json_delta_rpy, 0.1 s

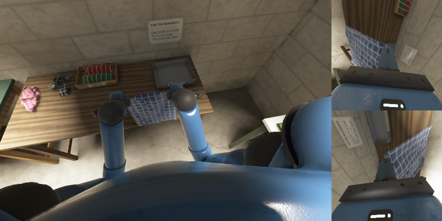R 481 -125 400, 72 0 -69, -69 0 -72, 3. L 482 123 399, 72 0 -69, 69 0 72, 3. Base. Camera 94 -13 928, 47 -9 -88, -19 -98 0

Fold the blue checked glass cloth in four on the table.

{"right": {"grip": 0.04}}
